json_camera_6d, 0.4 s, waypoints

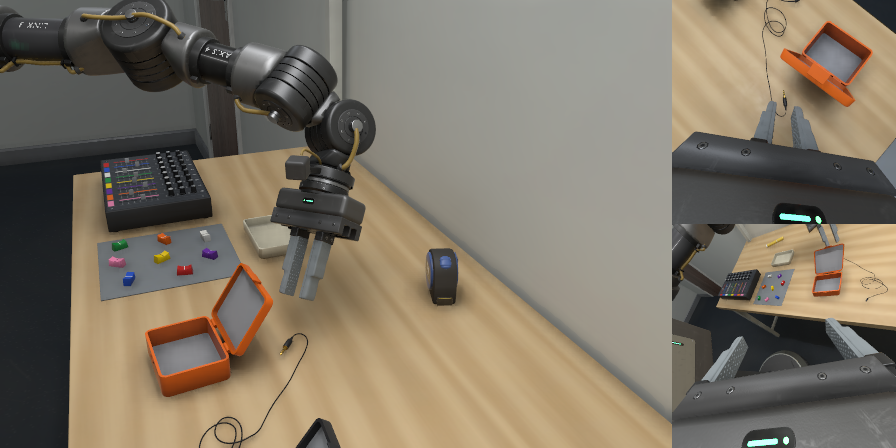R -435 -16 497, 39 21 90, 74 51 -44, 110. L -47 80 772, -25 96 -13, -79 -13 60, 22. Camera 1276, -1 -90 -43
{"right": {"position": [-0.435, -0.016, 0.497], "rotation": [0.554, -0.831, -0.042, 0.736, 0.513, -0.442], "gripper": 0.110}, "left": {"position": [-0.047, 0.080, 0.772], "rotation": [-0.558, -0.248, -0.792, -0.792, -0.127, 0.597], "gripper": 0.022}}

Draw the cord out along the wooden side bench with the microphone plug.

{"right": {"position": [-0.435, -0.016, 0.498], "rotation": [0.553, -0.832, -0.042, 0.737, 0.512, -0.441], "gripper": 0.110}, "left": {"position": [-0.061, 0.136, 0.774], "rotation": [-0.556, -0.256, -0.791, -0.792, -0.124, 0.598], "gripper": 0.022}}
